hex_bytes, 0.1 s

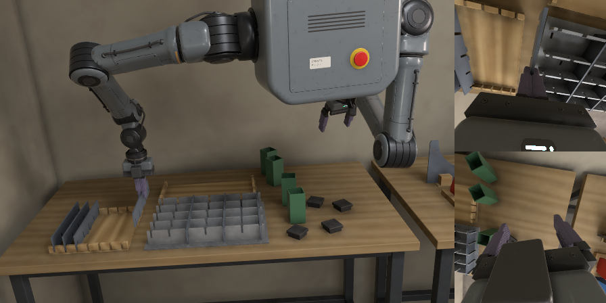R 355 490 1545, -12 90 42, 95 -2 32, 94. L -335 623 1353, -1 100 1, 100 1 0, 5. Base. Camera 742, -3 34 94, 100 8 0

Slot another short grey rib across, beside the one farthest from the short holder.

80080080080080080000080293F7EB800800800FFF800800800
